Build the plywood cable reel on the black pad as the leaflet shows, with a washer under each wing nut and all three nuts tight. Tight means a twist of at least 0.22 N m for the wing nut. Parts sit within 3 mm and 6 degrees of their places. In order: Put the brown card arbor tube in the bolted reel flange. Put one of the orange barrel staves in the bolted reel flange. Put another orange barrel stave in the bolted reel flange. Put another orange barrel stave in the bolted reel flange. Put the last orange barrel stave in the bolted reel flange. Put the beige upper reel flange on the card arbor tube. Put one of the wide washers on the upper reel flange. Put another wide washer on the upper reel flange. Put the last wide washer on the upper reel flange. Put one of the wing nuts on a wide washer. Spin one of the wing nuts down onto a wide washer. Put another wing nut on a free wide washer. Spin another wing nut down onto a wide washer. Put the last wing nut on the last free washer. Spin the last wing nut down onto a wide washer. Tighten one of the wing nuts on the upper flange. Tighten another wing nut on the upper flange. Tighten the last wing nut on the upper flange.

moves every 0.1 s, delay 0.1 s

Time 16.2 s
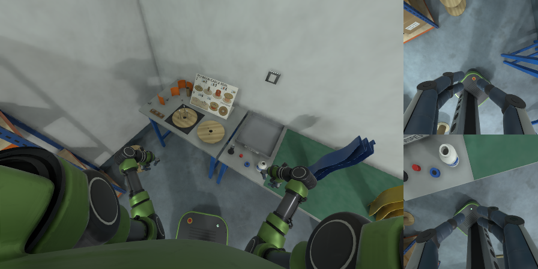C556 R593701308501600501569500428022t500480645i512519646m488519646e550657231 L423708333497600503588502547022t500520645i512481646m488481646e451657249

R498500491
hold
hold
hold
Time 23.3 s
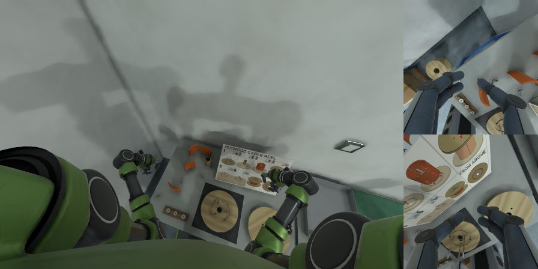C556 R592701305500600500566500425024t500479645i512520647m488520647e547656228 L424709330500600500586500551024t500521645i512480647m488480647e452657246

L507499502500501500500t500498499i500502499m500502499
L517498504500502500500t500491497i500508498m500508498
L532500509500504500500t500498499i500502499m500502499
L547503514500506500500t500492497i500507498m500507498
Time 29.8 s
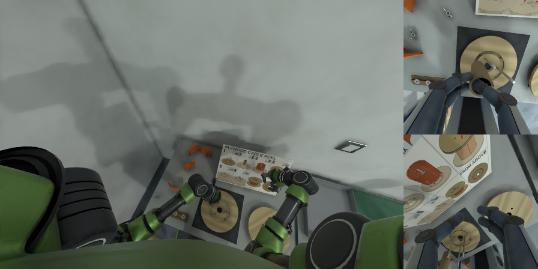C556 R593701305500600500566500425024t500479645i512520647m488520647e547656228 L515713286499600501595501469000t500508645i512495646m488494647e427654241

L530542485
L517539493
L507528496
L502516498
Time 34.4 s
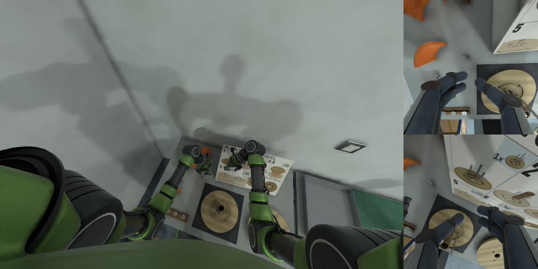C556 R543706330498600503594501534024t500479645i512520647m488520647e556657248 L501718330499600500589501455013t500516646i512486646m488485647e449657260

R446505528514459500500 L462499577500506500500
R454504526518458498500 L463499577501506500500
R462504525520456497500 L463499576501506500500
R469503524521453495500 L466505570501506500500
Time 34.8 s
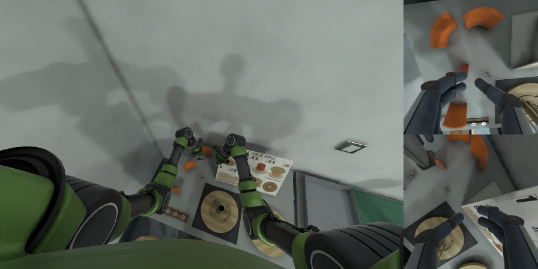C556 R524708341495598518565490575024t500479645i512520647m488520647e552654259 L488718358500600500586500448013t500516646i512486646m488485647e454651286

R476503523521449492500 L471515560
R481502522520445489500 L479523543501503500500
R485502521517442486500 L487524524501502500500
R488500521513440484500 L494519510
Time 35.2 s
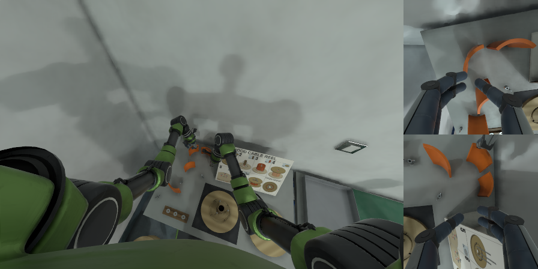C556 R517709348489594534521469593024t500479645i512520647m488520647e549654262 L480722376500600500583500445013t500516646i512486646m488485647e454643303

R490500520507439482500 L498511502
R492499520500440481500
R495500521493442480500
R497500521488446480500
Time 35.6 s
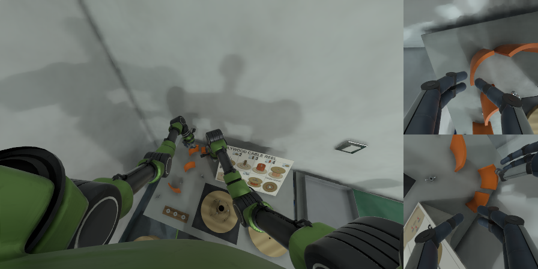C556 R513709356483593532447464576024t500479645i512520647m488520647e543649273 L478727379500600501583500444013t500516646i512486646m488485647e454640308

R498499522484450481500
R499499520487452484500
R500498519494451488500 L500499498
R501500517501449492500
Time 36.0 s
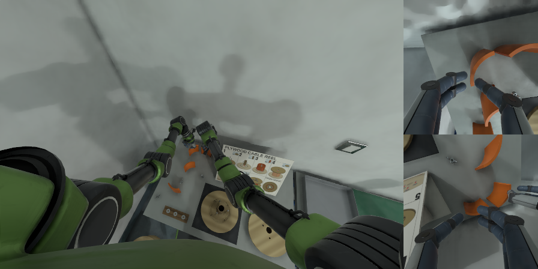C556 R512710362489599511411485543024t500479645i512520647m488520647e536642284 L478727379500600501583500444013t500516646i512486646m488485647e454640308

R502501517504448495500
R502503517506448496500
R502505518506447497500
R502509519507447497500
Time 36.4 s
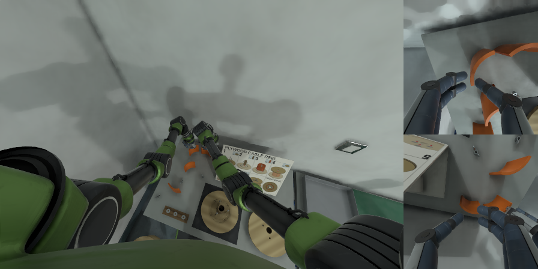C556 R512710368491599507401492488024t500479645i512520647m488520647e535642284 L478727379500600501583500444013t500516646i512486646m488485647e454640308

R502515519507447497500
R502524517507453498500
R501534513506462498500
R501538508505474499500
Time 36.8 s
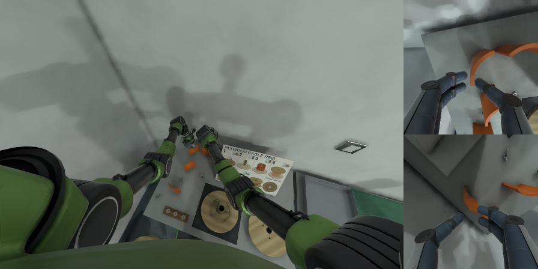C556 R513715375490599507424497435024t500479645i512520647m488520647e538644280 L478727379500600501583500444013t500516646i512486646m488485647e454640308

R500535504
R500525501502494501500
R500514499
R501506498501499501500
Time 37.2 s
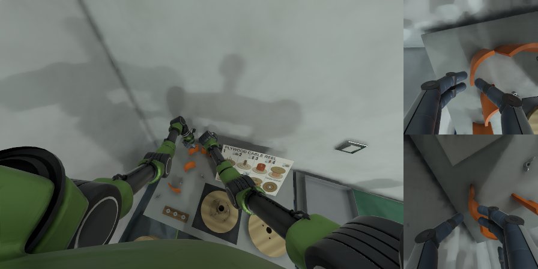C556 R513727377490599508440501420024t500479645i512520647m488520647e538644282 L478727379500600501583500444013t500516646i512486646m488485647e454640308

hold
R501500498
hold
hold
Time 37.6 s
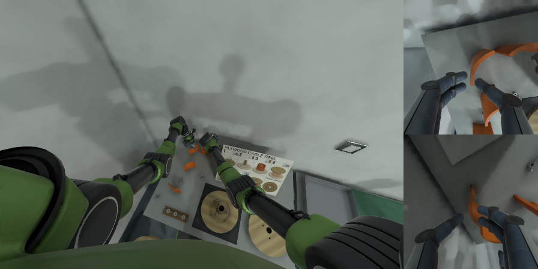C556 R513728377489599509441501419024t500479645i512520647m488520647e539644282 L478727379500600501583500444013t500516646i512486646m488485647e454640308

hold
hold
L501499499
hold
L501498499
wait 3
R501505498 Lt500504500i500495501m500496500
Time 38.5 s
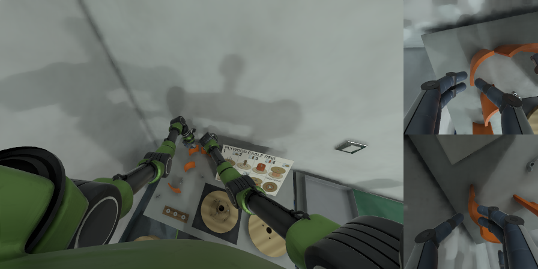C556 R513728377489599509441501419024t500479645i512520647m488520647e539644282 L478727379500600501583500444013t500516646i512486646m488485647e454640308

R501510497 Lt500505500m500495500
R501514497499500500500 Lt500505500i500495500
R501515498
R501514498
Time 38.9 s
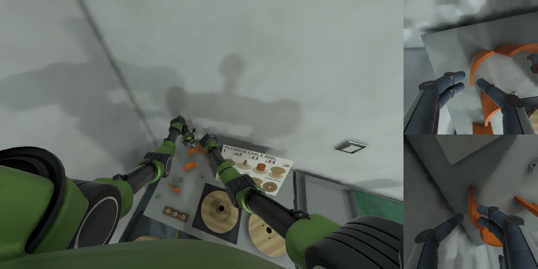C556 R513731377489599509441500419024t500479645i512520647m488520647e538643283 L478727379500600501583500444021t500520646i512481647m488481647e454640308

R501512499
R500508498
hold
hold
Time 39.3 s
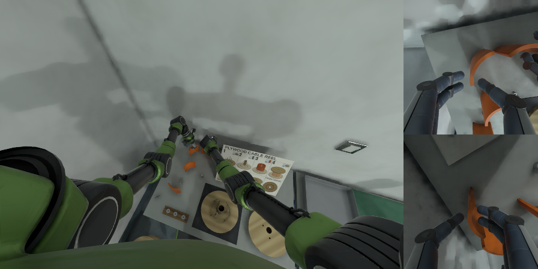C556 R513735377489599508441500419024t500479645i512520647m488520647e537641285 L478727379500600501583500444024t500521646i512480646m488480647e454640308

hold
R501499499
hold
Rt500504500i500495500m500495500
hold
Rt500505500i500494500m500494500
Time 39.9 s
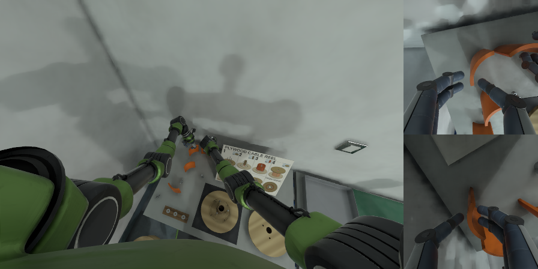C556 R513735377489599508441500419020t500481645i512518647m488518647e537641286 L478727379500600501583500444024t500521646i512480646m488480647e454640308

Rt500505500i500494500m500494500
Rt500505500i500494500m500494500
Rt500505500i500494500m500494500
Rt500505500i500494500m500494500
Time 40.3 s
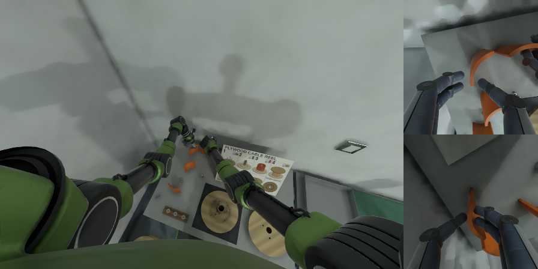C556 R513735377489599508441500419009t500486645i512512647m488512647e537641286 L478727379500600501583500444024t500521646i512480646m488480647e454640308

Rt500501500i500499500m500499500
Rt500504498i500497498m500496498
Rt500508496i500494497m500494497
Rt500510495i500492496m500492496 L501498499
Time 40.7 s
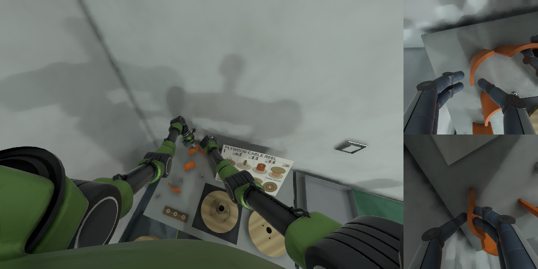C556 R513735377489599508441500419006t500487646i512510647m488510647e537641286 L478727379500600501583500444024t500521646i512480646m488480647e454640308

R500496499 L500489499
R500494499i500492497m500492497 L498478499500498500500
R500490498 L490467492500492500500
R499488498 L480459483500485500500
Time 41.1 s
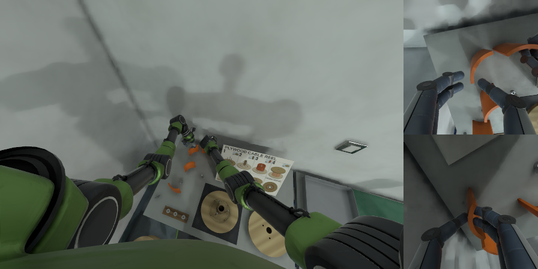C556 R513735377489599508441500419004t500488645i512510647m488509647e537641285 L478724379500600501583500445024t500521646i512480646m488480647e454641306

R496486498 L471461474500478500500
R492486497 L467467470499475500500
R483487497501501500500 L472480473499478500500
R476488495 L480492480499484500500
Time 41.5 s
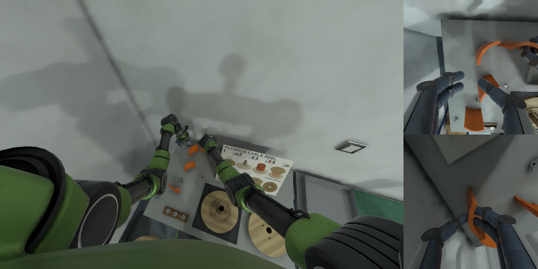C556 R511731377489599508441500419004t500488645i512510647m488509647e537643284 L469712372500600501594500465024t500521646i512480646m488480647e449649293

R474490489 L488498489499490500500
R477492479500501500500 L495500495
R484495466 L499500497500498500500
R492496456500500500500
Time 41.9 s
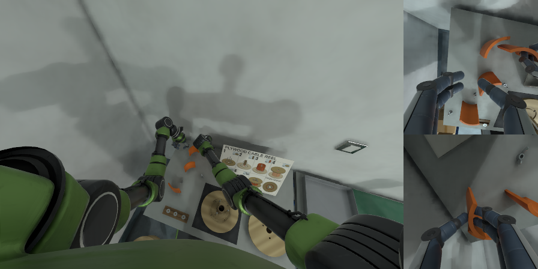C556 R503728373490599509440501420004t500488645i512510647m488509647e535643281 L465711368500600500597500476024t500521646i512480646m488480647e448651286

R504497448499499500500
R515497444499498501500 L501498498
R523497441499497501500
R528498440499497501500
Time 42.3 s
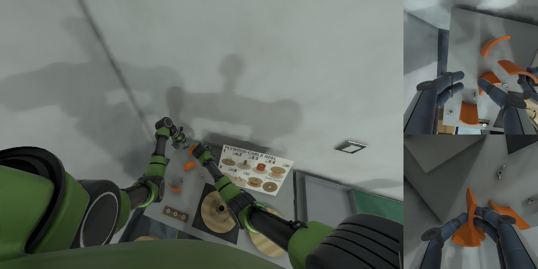C556 R504727357489599508441500419004t500488645i512510647m488509647e540651267 L465711368500600500597500476024t500521646i512480646m488480647e448652286

R530498439498497501500
R531498438498497501500t500508497i500491496
R532497436498497501500
R533497434499497501500
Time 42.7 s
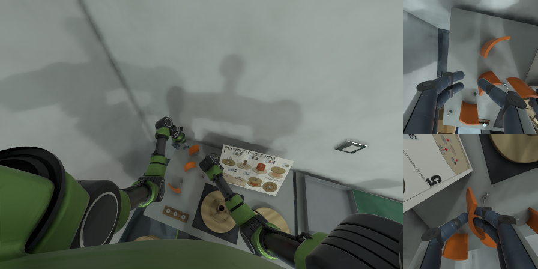C556 R513727337488599506443498418004t500488645i512510647m488509647e551656247 L465711369500600500597500476024t500521646i512480646m488480647e447652286

R534497433499497501500
R534498432498497501500
R535498432498497501500
R534498432498497501500
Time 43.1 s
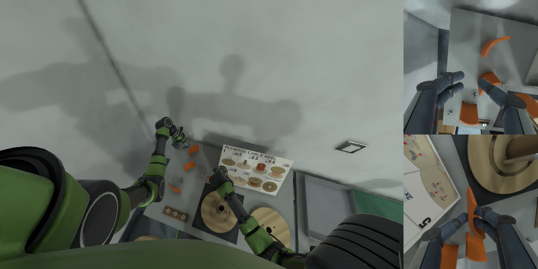C556 R524726316487599505446497416004t500488645i512510647m488509647e562656227 L465711369500600500597500476024t500521646i512480646m488480647e447652287

R532499436499497501500
R528501443499497501500
R521505457
R514508471
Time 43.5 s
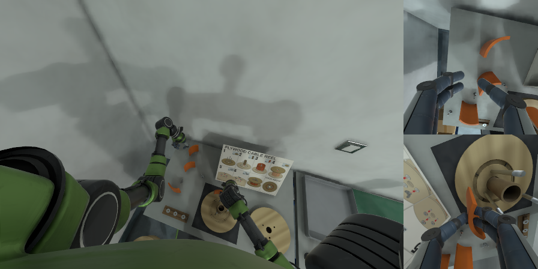C556 R534726297485599503449495414004t500488645i512510647m488509647e573651208 L465711369500600500597500476024t500521646i512480646m488480647e447652287

R507507484499499500500
hold
R501502497
hold
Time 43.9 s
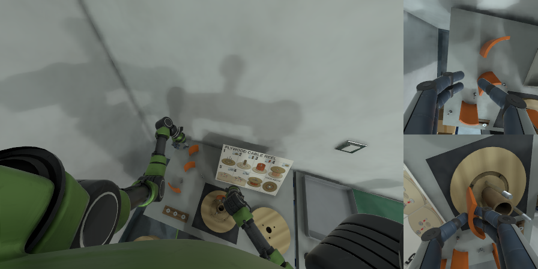C556 R537728291485599502450494414004t500488645i512510647m488509647e576648202 L465711369500600500597500476024t500521646i512480646m488480647e447652287

hold
hold
R499502497500499502500
R498505496499498503500
R499507496
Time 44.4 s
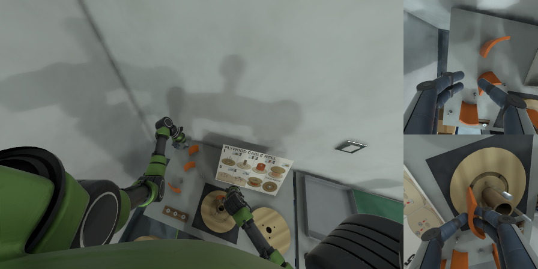C556 R537728291485599502450494413004t500488645i512510647m488509647e576648202 L465711369500600500597500476024t500521646i512480646m488480647e447652287

R499507498
R500507499
R500507499
R500507498
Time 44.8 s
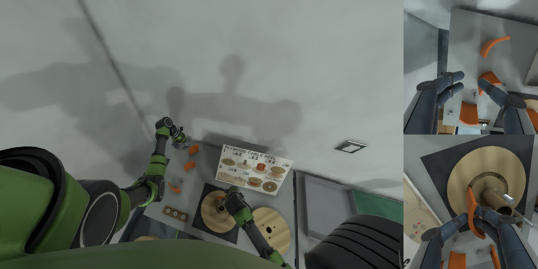C556 R536731291483599501452492413004t500488645i512510647m488509647e575648202 L465711369500600500597500476024t500521646i512480646m488480647e447652287

R499507498
Rm500491496
hold
hold
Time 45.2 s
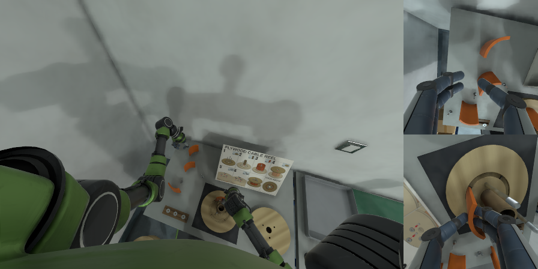C556 R536733290483598501452492413004t500488645i512510647m488509647e575648202 L465711369500600500597500476024t500521646i512480646m488480647e447652287

hold
Rt500504499i500496498m500496498
Rt500501500i500500501m500500501
Rt500498500i500502500m500502500
Rt500497500i500503500m500503500
Rt500496499i500504499m500504499
Rt500493500i500508500m500508500
R500500499m500507500
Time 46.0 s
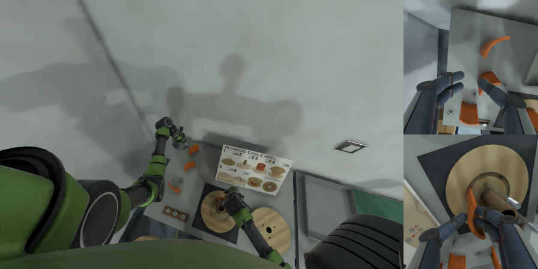C556 R536733290483598501452492413014t500483645i512514646m488514647e575648202 L465711369500600500597500476024t500521646i512480646m488480647e447652287

Rt500497501
Ri500502500
hold
R500495499 L502500502500502500500
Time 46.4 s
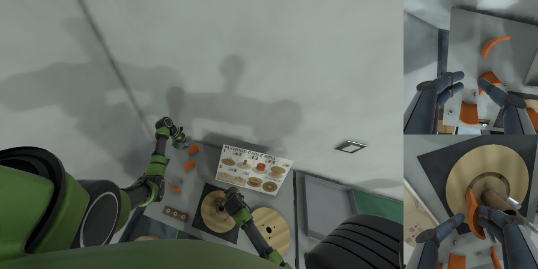C556 R536733290483598501452492413022t500480645i512519647m488519647e575648202 L465711369500600500597500476024t500521646i512480646m488480647e447652287

R500487499 L508502506500506500500
R502474500 L516508513500512500500
R505461502500500499500 L526516520501519500500
R517456508500500497500 L531525524501523500500
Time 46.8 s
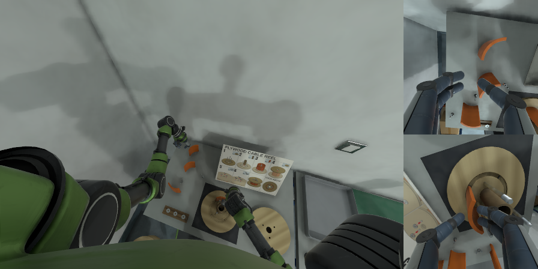C556 R537728291483599501452492413022t500480646i512519647m488519647e575648201 L468713372500600500595500468024t500521646i512480646m488480647e448650290

R533457517500500495500 L530533523501523500500
R548464524500500492500 L524534517501519500500
R557470529500500491500 L515530509501512500500
R557477529500499490500 L507521503
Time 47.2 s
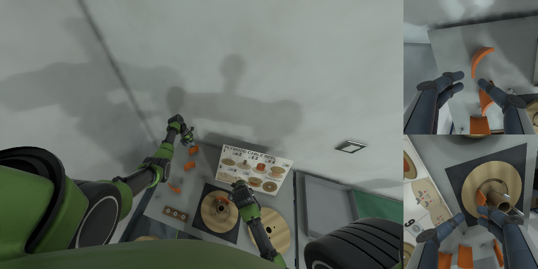C556 R547716296488599501451495413022t500480646i512519647m488519647e568647197 L477723379500600500585500447024t500521646i512480646m488480647e452643304

R553483527500499491500 L502512500500503500500
R544490521500500492500
R532498515500500494500
R519502508500500496500 L501499499
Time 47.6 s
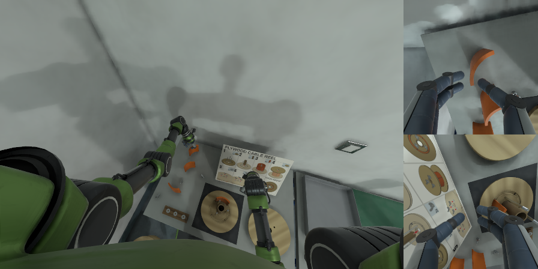C556 R564710304497600500451499413022t500480646i512519647m488519647e557650202 L478727379500600500583500444024t500521646i512480646m488480647e454640309

R510503504
hold
hold
hold
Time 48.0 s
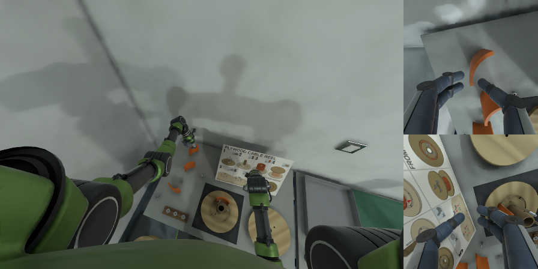C556 R567711306500600500452500412022t500480646i512519647m488519647e554651204 L478727379500600500583500443024t500521646i512480646m488480647e454640309

hold
L500505499
L500511500
L500515500500499500500
L500515500
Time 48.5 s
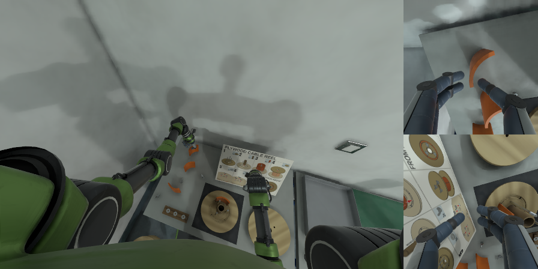C556 R567711306500600500452500412022t500480646i512519647m488519647e554651204 L478729379500600500583500444024t500521646i512480646m488480647e454639310

L500514499
L500512499500500500500
L500508498
hold
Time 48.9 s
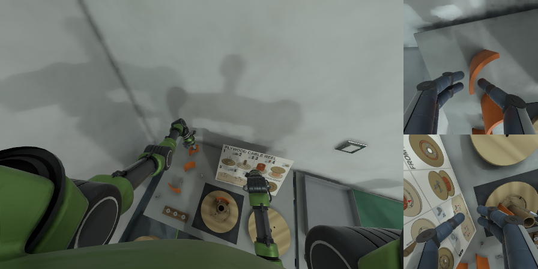C556 R567711306500600500452500412022t500480646i512519647m488519647e554651204 L478734380500600500583500444024t500521646i512480646m488480647e455635315

hold
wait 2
Lt500494500i500504500m500505500
hold
Li500504500m500505500
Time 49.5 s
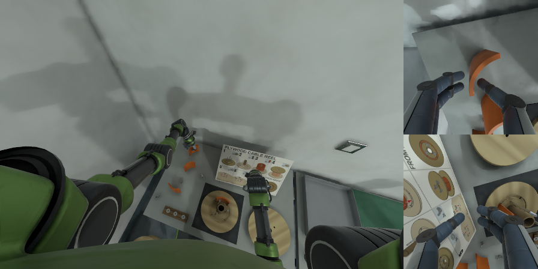C556 R567711306500600500452500412022t500480646i512519647m488519647e554651204 L478735379500600500583500444020t500519646i512481646m488482647e455634316

Lt500494500i500504500m500505500
Lt500494500i500504500m500505500
Lt500494500i500504500m500505500
Lt500494500i500504500m500505500
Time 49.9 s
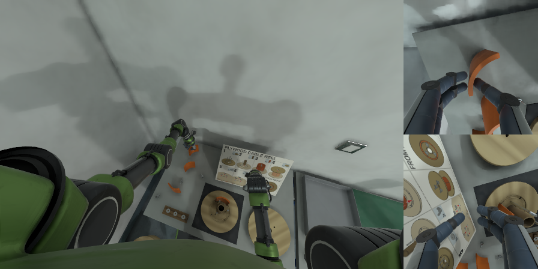C556 R567711306500600500452500412022t500480646i512519647m488519647e554651204 L478735379500600500583500444008t500512646i512486646m488488647e455634316

Lt500499500i500504501m500503500
Li500505500m500500499
Lt500495498i500502499m500504498
Lt500490496i500503498m500506498
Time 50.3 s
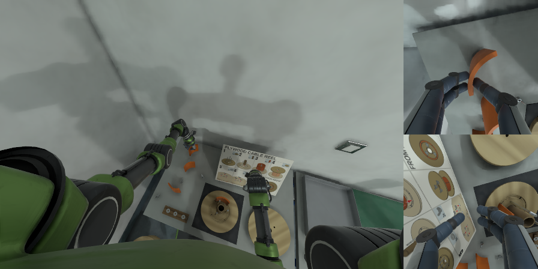C556 R567711306500600500452500412022t500480646i512519647m488519647e554651204 L478735379500600500583500444004t500511646i512490647m488489647e455634316

Lt500487494i500504497m500509497
L500494500t500489495i500506497
L500484501i500508497
L501468501
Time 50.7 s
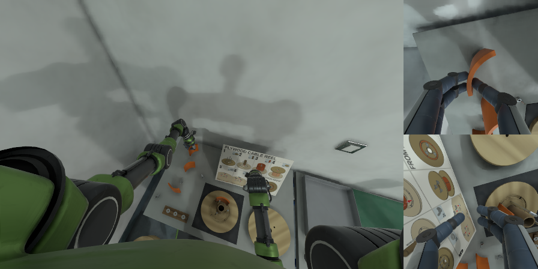C556 R567711306500600500452500412022t500480646i512519647m488519647e554651204 L478734380500600500583500444002t500508645i512488646m488490647e455635315

L500451500
L501436496
L501425490500499500500
L505430475500496500500
